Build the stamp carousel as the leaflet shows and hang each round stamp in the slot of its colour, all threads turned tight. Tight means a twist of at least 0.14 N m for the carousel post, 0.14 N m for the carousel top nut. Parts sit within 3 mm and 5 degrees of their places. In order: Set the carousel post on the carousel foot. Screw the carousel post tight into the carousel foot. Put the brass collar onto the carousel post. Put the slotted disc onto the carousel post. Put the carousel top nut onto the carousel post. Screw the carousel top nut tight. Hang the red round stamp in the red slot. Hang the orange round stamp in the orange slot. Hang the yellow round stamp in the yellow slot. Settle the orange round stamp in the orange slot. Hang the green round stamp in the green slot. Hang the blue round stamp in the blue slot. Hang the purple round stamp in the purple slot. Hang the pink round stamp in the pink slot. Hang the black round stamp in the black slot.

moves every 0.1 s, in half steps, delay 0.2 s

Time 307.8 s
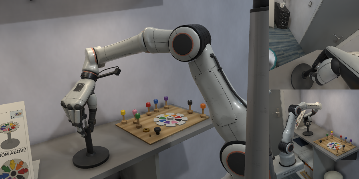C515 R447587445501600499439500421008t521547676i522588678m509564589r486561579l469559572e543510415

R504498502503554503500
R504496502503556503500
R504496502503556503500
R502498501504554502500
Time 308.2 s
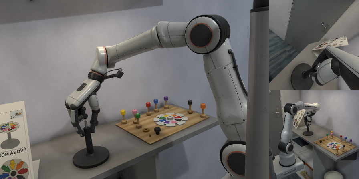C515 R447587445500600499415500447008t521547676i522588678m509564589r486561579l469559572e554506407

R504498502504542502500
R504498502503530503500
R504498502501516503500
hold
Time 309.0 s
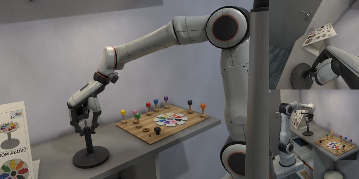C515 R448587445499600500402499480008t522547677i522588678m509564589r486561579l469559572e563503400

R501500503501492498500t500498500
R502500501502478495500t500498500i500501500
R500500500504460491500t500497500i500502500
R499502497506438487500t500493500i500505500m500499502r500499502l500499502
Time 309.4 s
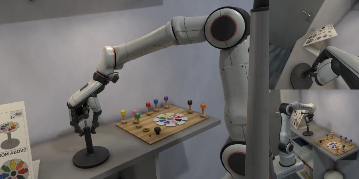C515 R448587445502600502405502467012t522545677i522591678m509564589r486561579l469559572e560504401

R498502495507420484500i500506499m500501505
R499502493512412483500i500504500m500500507r500497508l501497507
R500504491514408482500i499500500m500496510r500498506l501498505
R502504490517408486500m499498513l502497505
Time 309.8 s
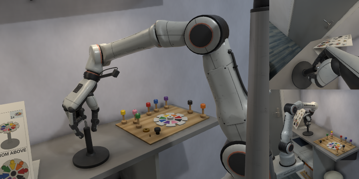C515 R447587445508599514442516420021t521538677i522597678m509564595r486558585l469557577e546508410

R504504491517414490500i500498500m499501507r500500503l501499506
R508502492514430493500m500500504r500500503
R507502494511450494500m500500501r500500503l500501504
R505500498506474496500r500500503
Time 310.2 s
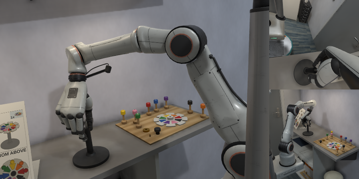C515 R447588444501596528492528404020t521538677i522596678m509562604r486558589l470555583e536512411

R503498499501492498500r500500503
hold
Rr500499502
Rt500502500i500497500
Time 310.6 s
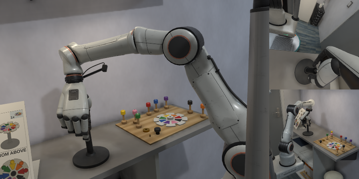C515 R448588444498595531504531405019t521538677i522595678m509562605r486558593l469556584e535513411

R500498500t500505500i500494500
R499500502
Rt500504500i500494500
R502498501t500504500i500494500
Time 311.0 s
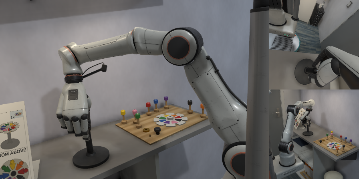C515 R447588444499595530504530405012t522543677i522591678m509562605r486557594l469556584e534513411

Rt500504500i500499499
Rt500501499i500495498
Rt500505498i501492497m500500498r500501498l501500498
Rt500508497i501488497m500499495r500500496l501501496
Rt501509498i502488497r500500496
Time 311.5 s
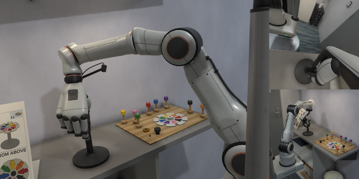C515 R447588444499595530504530405011t522544676i522589678m509562605r486557593l470556584e534513411

Rm500500495r500500496l501501496
Rm500500495r500500496l501501497
R502498501502502501500t500508498r500501496l501501497
R500498500502520501500m500500496r500501496l500501497
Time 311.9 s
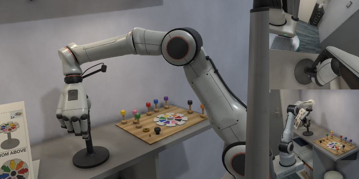C515 R447588444499595530504530405009t522545676i522588678m509562598r486557588l470557579e534513411

R498496499500544500500m500500496r500501496l500501497
R496496500500566500500
R495496502502582501500m500500496r499501496l500501497
R494496504501588503500
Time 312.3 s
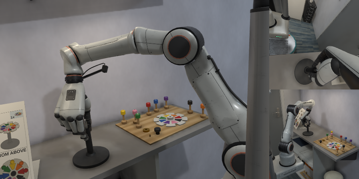C515 R447588444512595529468531411010t522544676i522588678m509562593r486558583l470558575e536512411

R496496505503588503500t501509498m500501497r499501497l500501498
R497496507503586503500m500502498r500502498
R497496507502584505500
R499496508502580505500
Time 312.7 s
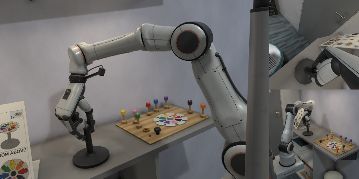C515 R446589444527595517423532445011t522544676i522588678m509563590r486559580l469560573e542509409

R500496509503580503500
R500496509504578502500
R503494508504578502500
R505494509504580502500i501492498r499501500
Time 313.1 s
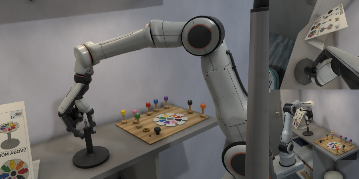C515 R446589445532595497405532507011t522543677i523586678m509564589r486560579l469560573e548507405

R505494509504578502500
R505494509504578502500
R508496508503578499500
R507496505501582498500
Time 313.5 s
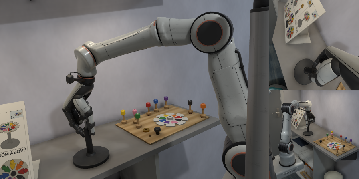C515 R447588446523595480426531560011t522542677i523586678m509564589r485561580l469560573e553505402

R507496503501584498500
R510496502503588499500
R508496501501592498500
R509496500499596497500
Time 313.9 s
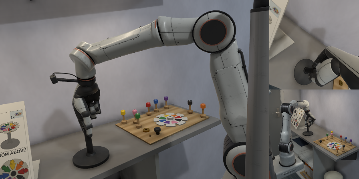C515 R447589446508595470471531591011t521542677i523586678m509564589r485561580l469560573e553505400

R510496498499598497500
R509496495499598497500
R507498494499598497500
R507498494497600497500t504511497i500493498
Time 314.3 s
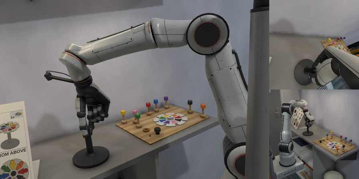C515 R448588445485595473540531586011t519543677i523586678m509564589r485561580l469560573e547507401

R506498492496598498500
R504498491496598498500
R504498491496600498500t505511497
R501498492496600500500
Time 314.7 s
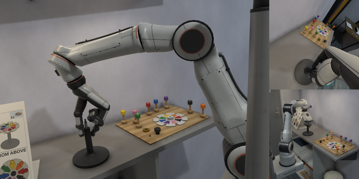C515 R448588445470595493592531526011t519543676i522587678m509564589r485561580l469560573e538510404

R501498492496600500500
R501500494496592500500
R500500496497572501500
R501500498497546503500
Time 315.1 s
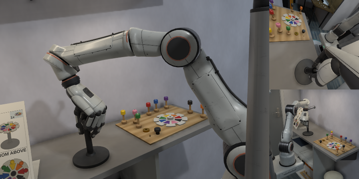C515 R448588444473595515586531459011t520544676i522588678m509564589r485561580l469560573e531514408

R500500500497522503500
hold
hold
Rt504508498i501492498
